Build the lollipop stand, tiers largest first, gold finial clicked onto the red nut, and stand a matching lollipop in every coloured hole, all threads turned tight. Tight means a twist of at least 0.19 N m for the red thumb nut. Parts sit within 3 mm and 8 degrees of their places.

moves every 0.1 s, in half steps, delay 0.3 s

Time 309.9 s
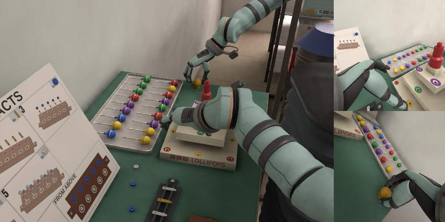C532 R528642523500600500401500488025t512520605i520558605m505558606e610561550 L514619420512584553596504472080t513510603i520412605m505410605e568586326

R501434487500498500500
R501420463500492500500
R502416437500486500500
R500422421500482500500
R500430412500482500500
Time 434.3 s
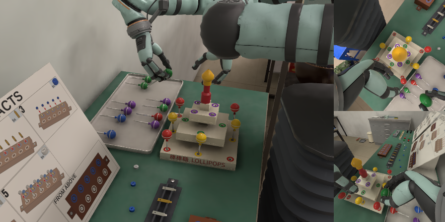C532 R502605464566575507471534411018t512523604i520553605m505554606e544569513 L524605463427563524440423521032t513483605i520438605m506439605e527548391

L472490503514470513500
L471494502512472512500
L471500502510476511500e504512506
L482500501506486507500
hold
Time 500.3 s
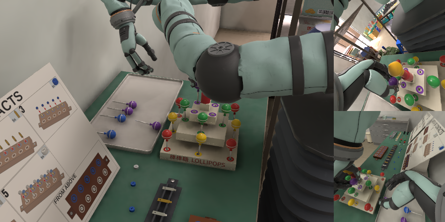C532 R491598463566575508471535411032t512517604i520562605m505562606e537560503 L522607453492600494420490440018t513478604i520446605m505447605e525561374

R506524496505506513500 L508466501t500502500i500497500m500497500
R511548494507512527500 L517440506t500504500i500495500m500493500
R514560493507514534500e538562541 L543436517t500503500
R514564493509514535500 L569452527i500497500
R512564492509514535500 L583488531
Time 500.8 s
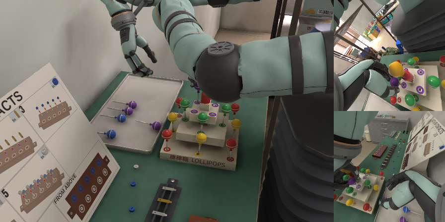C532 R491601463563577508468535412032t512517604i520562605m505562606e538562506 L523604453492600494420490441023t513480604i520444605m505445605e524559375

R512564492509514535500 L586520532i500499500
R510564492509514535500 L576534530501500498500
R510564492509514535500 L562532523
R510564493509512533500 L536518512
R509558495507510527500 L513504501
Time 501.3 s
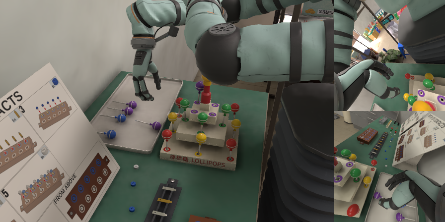C532 R494622461533594509444527422032t512517604i520562605m505562606e552581517 L543599462492599494420490441032t512483604i520439605m505439605e525557381

R506534496504506515500
hold
hold
hold
hold
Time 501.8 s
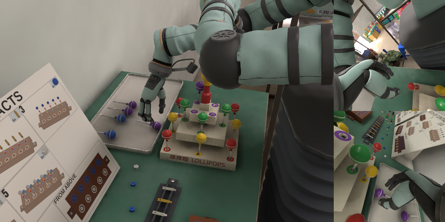C532 R495636460512598512432518429032t512517604i520562605m505562606e560589518 L549603464493600494420490441032t512483604i520439605m505439605e526559383

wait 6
R501498498
hold
hold
hold
R503512493499510502500
R507526490501520503500
R505526494501514503500
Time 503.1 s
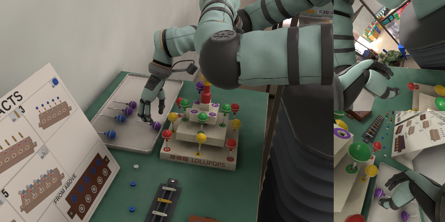C532 R494636460513598513432518429032t512517604i520562605m505562606e560590518 L549602464493600494420490441032t512483604i520439605m505439605e526559383

R503522497t501504500i500497500m500496500
R503514499500500500500t501506500i500495500m500494500
R501504498i500495500m500494500
Rt500505500i500495500m500494500
Rt500505500i500495500m500495500
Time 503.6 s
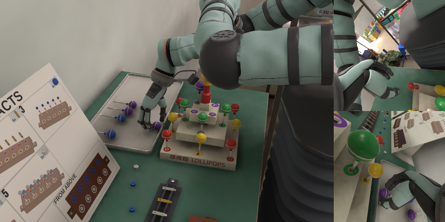C532 R495642459512599512426517435030t512518604i520561605m505561606e562593516 L549602464493600494420490441032t512483604i520439605m505439605e526559383

Rt500503500i500495500m500499500
Rt500505498i499498499m500497498
Rt501511497i499497499m500495497
Rt501515496i499496498m500493497
Ri499495498
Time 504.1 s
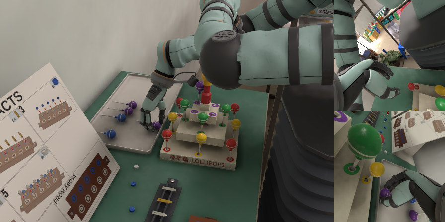C532 R495643459513599512426517435020t513521605i521554606m506554606e562593516 L549602464493600494420490441032t512483604i520439605m505439605e526559383

R503496499t501514496i499494498 L503494497
R503476499499498497500t501514496m499493498 L503474497498504510500
R501450498498496495500t501512497i499496499m499494498 L503448499495510522500
R500436500496492485500t500509498i500497499 L496434498493514530500
R500432500493486473500e460462495 L487432499492514532500
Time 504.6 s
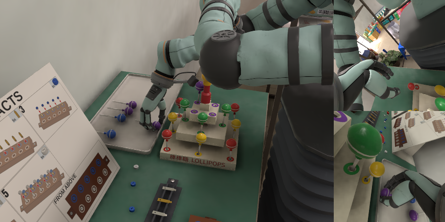C532 R495643459513598511426517435018t513523604i520554605m506554605e562592516 L549602464492599494420489441032t512483604i520439605m505439605e526557384

R498430499490482469500t500511497i500495499 L468442499492514533500
R498432499490482469500t500513497i499495499 L448456499493516534500
R498430499490482469500t501514496m500493497 L438472496493516534500
R502432501491482467500t501512497m500493498 L434486496492514533500
R507434503491482467500t500510497i499496499m500494498 L434496496492514533500
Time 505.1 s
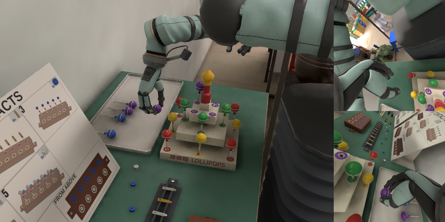C532 R495625459532595508439526426018t513523604i520554605m505554605e552582516 L542586464462592490420462454032t512483604i520439605m505439605e526538389

R512436508490482469500t500512497i499495499m500493498 L434506496492514533500
R523450517490482469500t501513496m500493497 L435518497493514534500
R533468524492484470500t501514496i499494498m500492497 L442530498493514534500
R526482516496490480500 L461548498493516534500
Rm499492497 L482566496493516534500
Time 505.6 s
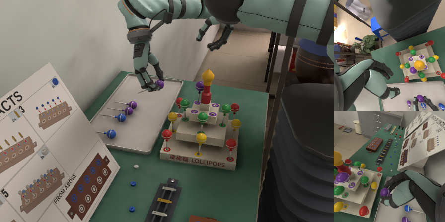C532 R497609460555583506460533415018t513523604i520554605m505554606e544571513 L524584464437577491429438467032t512483604i520439605m505439605e527534391

Rt500509498i500497499m499494498 L486568496492514532500
L482560496495512526500
R501498498500500500500 L488538497497508516500
hold
hold
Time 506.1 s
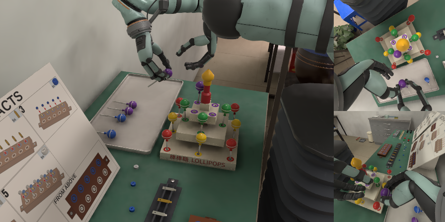C532 R501605464566575508471534411018t513523604i520554605m505554606e543568513 L513597464415553497449416481032t512483604i520439605m505439605e528542393

hold
hold
R503496497
R505496498
hold
R503498497
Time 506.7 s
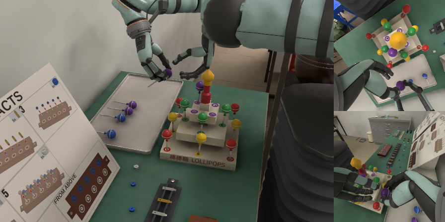C532 R501605464566575508471534411018t513523604i520554605m505554606e543568513 L511602464411547499454413484032t512483604i520439605m505439605e528545394

hold
hold
L487504494502502495500
L473510492506506487500
L472510494
L480508495t500497500i500502500m500503500
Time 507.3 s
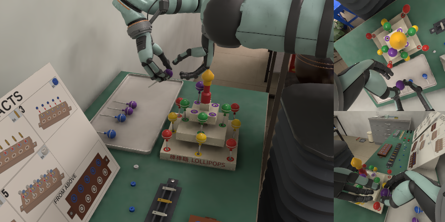C532 R502605464566575508471534411018t513523604i520554605m505554606e543568513 L511603464412547500454413483032t512483604i520439605m505439605e528545394

L489504500t500491500i500507500m500505500
Lt500495500i500509500
L503498499t500501500i500504500m500505500
Rt501511497 Lt500502500i500504500m500505500
L502498496t500499500i499500500m500501500
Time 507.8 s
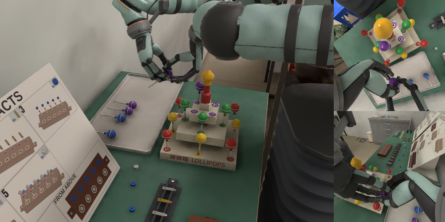C532 R502605464566575508471534411018t512523604i520554605m505554606e543568514 L504606464414552503449416483024t512479605i520443605m505442605e527549391

Rt501508498m500495498 Lt501492499i499502500m500501499
Rt500502500i500499500m500498500 Lt501487497i499504499m500502498
Rt500499500i500501500m500501500 Lt501485496i499506498m500504498
Rt500499500i500501500m500501500
R501492498502502501500t500498500i500502500m500502500 Lt501487497i499508498m500505499
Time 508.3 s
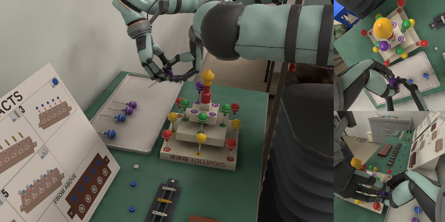C532 R502605464566575508471534411019t512522605i520554605m505554606e543568513 L504606464414552503449416483020t513479605i520447605m505446604e527549391

R488480497t500498500i500503500m500502500
R474470495t500495500i500505500m500507499 L503494497501502498500
R464486501503504508500t500497500i500505500m500506499 L511480490496508494500t502487497m499506498
R460510511506510516500m500504499 L521464483493516490500
R461530518509514524500m500501500 L522456481489522486500
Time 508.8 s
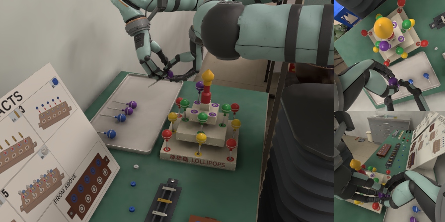C532 R498602464566575508471535411026t512519605i520558605m505558606e541565511 L505606464415552503448416483018t512477604i520447605m506446605e527549390

R463544523509518528500 L517456481486526483500
R465550524510520531500 L513458480487528481500
R467552525509518533500 L511458476487528481500
R468554523509518533500 L511456476486528483500
R469556521512520532500 L511456476486528483500
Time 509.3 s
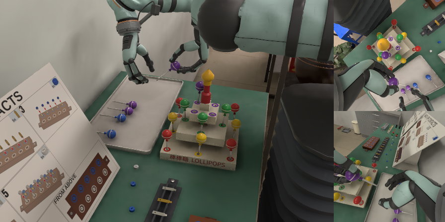C532 R488610468552585506454534418032t512517605i520561605m505562605e542567511 L509597460423563513437422501018t512478604i520447606m505447605e525544387

R469556519512518532500 L511458476487528481500
R472556518510518531500 L511460476487528481500
R477558516509516528500 L511460474484528482500
R486556511507514523500 L512462473484528482500
R496534505504508515500 L516472470486528483500
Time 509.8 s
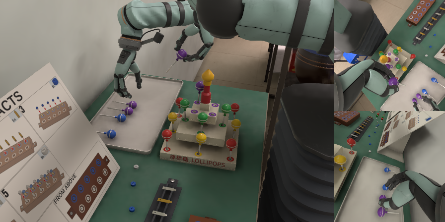C532 R477626475527596508432525431032t512517605i520561605m505562605e548576514 L512586454441577523429436529018t512478604i520447606m505447605e524537382

L517484466487528481500
L515502467487526481500
L512522473486526483500
L509534480486528483500
L507538484486528483500
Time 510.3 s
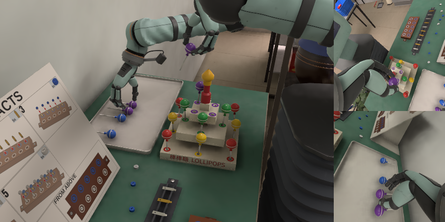C532 R474636477514598511424518438032t512517605i520561605m505562605e552582515 L516580447462589525431455557018t512478604i520447606m505447605e524531380

L507538485486528483500
L505538489486528483500
L504540491489524486500
L502536495492518490500
L502520496494510493500
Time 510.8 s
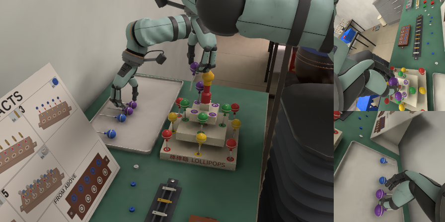C532 R474636477514598511424517438032t512517605i520561605m505562605e552583515 L519591442485597519443475579018t512478604i520447606m505447605e524536382

hold
L503498497
hold
hold
hold
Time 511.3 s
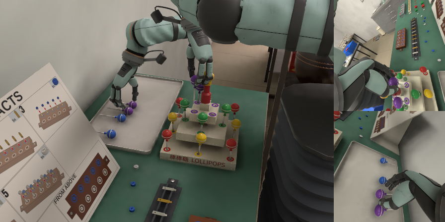C532 R474636477514598511424517438032t512517605i520561605m505562605e552583515 L519597441494599515451484586018t512478604i520447606m505447605e525540386

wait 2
R502512496500498500500 L501506498495500496500
R502526496500494500500 L500514500491500491500
R501528498 L500518500t500488497i499509497
R503522497t501504500i500498500m500497500 L501518498498500499500
R503512497t501506500i500492500m500491500 L502518496
R503504497i500495500m500495500 L503514497
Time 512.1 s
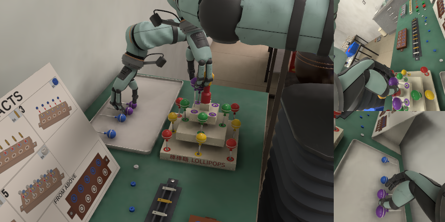C532 R474639477514598511425518436032t512517605i520561605m505562605e552584514 L519599441497599511451489586018t512478604i520447606m505447605e526541389

Rt500505500i499495500m500495500 L503508497
Rt500501500i499499500m500499500
Rt500505499i499497500m500497499 Lt502487497
Rt501510497i499495499m500495498
Rt501513496i499494498m500494497
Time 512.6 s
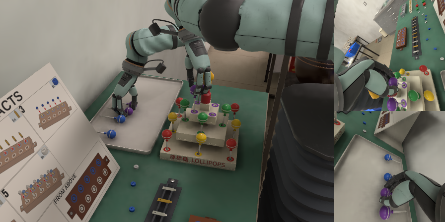C532 R474643477514598511425517436021t513522605i520556605m505556605e552585512 L519604441498599510451490586018t511478604i520447605m505447605e526545390

Ri499494498
R501496498t501513496i499492498m500493498 L502508496
L502518496t502490497i499506498m500504498
L503512499t501497499i500502499m500501499
Lt500501500i500499500m500499500
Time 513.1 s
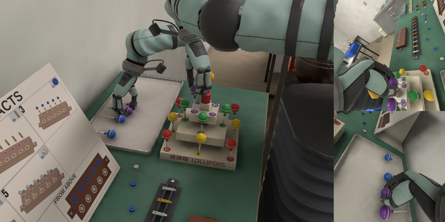C532 R474643477514598511425518436018t513524604i520555605m505554605e552585512 L519604441498599510451490586018t512478605i520447605m505447605e526545390

L501498498500502500500t500501500m500498500
L502494496t500501500i500498500m500498500
L495474496501498503500t500502500i500497500m500497500
L487456494504492506500t500505500i500493500m500494500
L475462493508484510500t500503500
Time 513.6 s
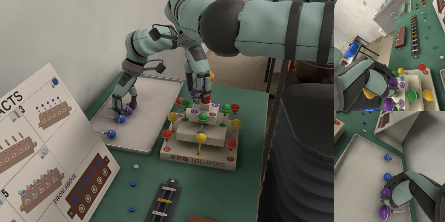C532 R474643477514598511425517436018t513524604i520554605m506554605e552585512 L519607441498599510451490587021t512480605i520446605m505446605e526547390

L463474494512476517500t501502500
L458484496515472520500t501500500
L457490498514472522500
L456494500514472522500m501499501
L458496501515472520500
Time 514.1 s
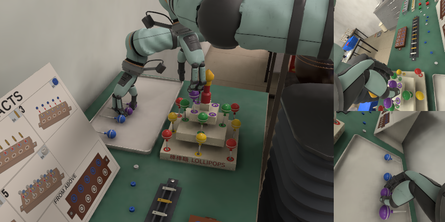C532 R474643477514598511425517436018t513524604i520554605m506554605e552585512 L512599441486598516441479578032t512483605i520439605m505439605e524543384

L456496500515470520500
L455498502515470520500
L458500505514472522500
L462500511514472522500
L480500526515472520500
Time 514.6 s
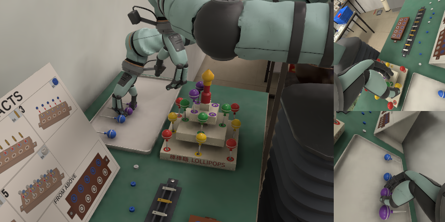C532 R474643477514598511425517436018t513524604i520554605m506554605e552585512 L498598442462590522428457555032t512483605i520439605m506438606e523546379

L500500535515472520500
L521500536514472522500
L538502532514472522500e503514503
L544502529515472520500e503512503
R503492497 L545502527515472520500
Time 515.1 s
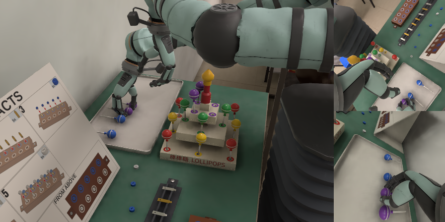C532 R474643477514598511425518436018t513524604i520554605m506554605e552585512 L490599448442579521427439530032t512483605i520439605m506438606e524548380

R506472496 L545502527515472520500
R511450494500498496500 L547502528515472520500
R525438489497494483500 L547502528515472520500
R537432481495490472500t500513497i500493498 L542504528513472519500
R543432478493490466500 L532508526514474517500
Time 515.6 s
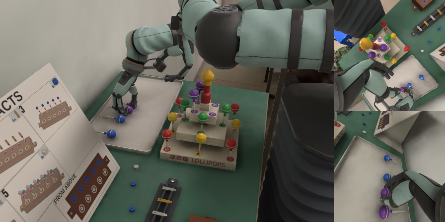C532 R474641477513598511425517436018t513524604i520554605m506554605e552584513 L501600456423563512437422501032t512483605i520439605m506438606e524549382

R545436474493490466500 L521510522513478515500
R547438473493488466500 L512506512507488510500
R548440476492490464500
R549440474494490464500
R550442472494490464500
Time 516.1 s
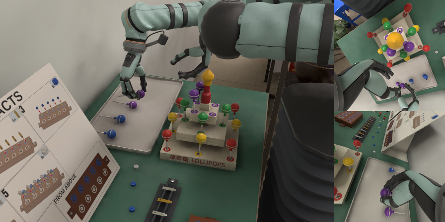C532 R486623472538592508438532428018t512523605i521554605m506554605e548575515 L510602464412547498455414475032t512483605i520439605m506438606e527549392

R549444474493490466500
R543450478493490471500
R527470488497494483500
R511488496499498493500
R503496497
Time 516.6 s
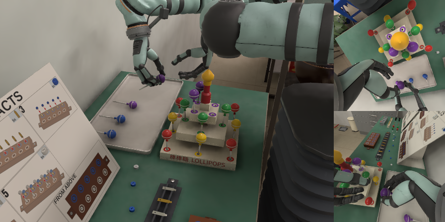C532 R499607465564576508458544421018t512523605i521554605m506554605e544567515 L510602464411546497456414475032t512483605i520439605m506438606e527549392

Rt502513496i498494498
hold
hold
L487506499500496496500
L476514500499496493500
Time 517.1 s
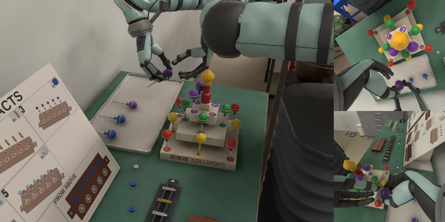C532 R501605464568573508462545420018t512523605i521554605m506554605e543566514 L510602464411546497456414475032t512483605i520439605m506438606e527549392

L477512498500498496500
L482508496t500497500i500503500m500504500
L488504497t500495500i500505500m500506500
L497500497t500495500i500505500m500506500
Lt501500500i500505500m500506500
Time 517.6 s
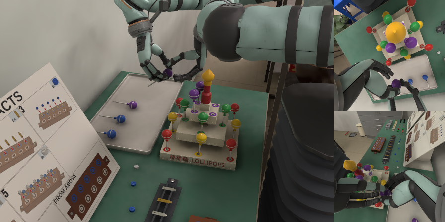C532 R501605464568573508462545420018t513524604i520554605m506554605e543566514 L506605464413549495453415475032t512483605i520439605m506438606e528551392

Lt500501500i500505500m500505500
L501498498t500497499i499501500m500501499
Rt501510498i499495499m499494498 Lt500491498i499501499m499502498
Rt500503499i500498499m500498499 Lt501486497i499503499m499504498
R503496497500502500500t500499500i500501500m500501500 Lt501486497i499504499m500505498
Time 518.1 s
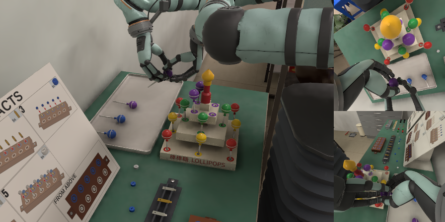C532 R501605464568573508462545420018t513524604i520554605m506554605e543566514 L504606464413549495453415474023t513482605i520446605m506446606e528552392

Rt500499500m500502500 Lt501487497i500505499m500506498
R499492497502502501500t500499500i500502500m500502500 Lt501487497m500507498
R486480496t500498500i500503500m500502500
R474472495501500503500t500495500i500506500m500506500 L503494497i499505498
R467486505501500507500m500505500 L516480494496508494500
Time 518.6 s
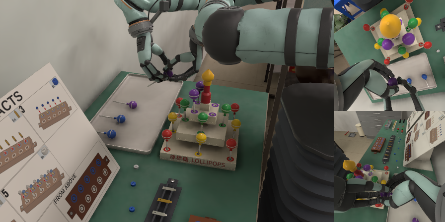C532 R502605464568573508461545420021t512522605i520555605m505556606e544566515 L504606464413549495453415474019t513478604i520447605m505446605e528552392

R463506519502502516500 L529464489492516488500
R465528530504504526500 L532456488490522484500
R468544536506506531500t501500500 L530456487486526483500
R469552539505506533500 L526456485485528480500
R471554540505506533500 L524456485486528478500
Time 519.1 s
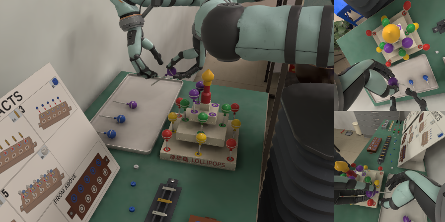C532 R493603466564577508457544421031t512517605i520561605m505561606e541563511 L507602463415553499448417480018t513478604i520447605m506446605e527549390

R472554538505506533500 L523456484487526481500
R472556538505506533500 L524456485487526481500
R473556536507506534500 L525456483486528478500
R476558533507506534500 L525456483485528480500
R481558527505504528500 L527460484487526481500
